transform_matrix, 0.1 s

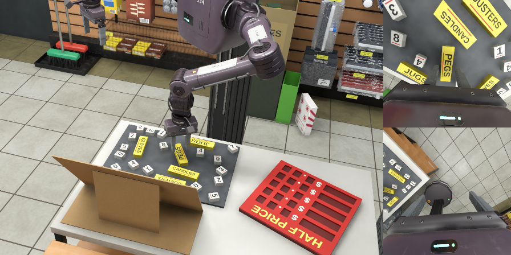R 463 -202 331, 0 0 -100, 0 -100 0, 110. L 399 261 58, 0 0 -100, 92 -39 0, 41. Base. Camera 1156 1171 1084, -52 -59 -62, -77 63 5
right matrix: 1.000 0.001 -0.002 0.463 0.001 -1.000 -0.001 -0.202 -0.002 0.001 -1.000 0.331; gripper: 0.110
left matrix: 0.390 0.921 -0.003 0.399 0.921 -0.390 0.000 0.261 -0.001 -0.003 -1.000 0.058; gripper: 0.041
base: 0.000 0.000 0.000

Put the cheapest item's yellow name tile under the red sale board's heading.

right matrix: 1.000 0.000 -0.001 0.463 0.000 -1.000 0.000 -0.202 -0.001 0.000 -1.000 0.331
left matrix: 0.387 0.922 -0.001 0.399 0.922 -0.387 0.000 0.261 -0.001 -0.001 -1.000 0.054
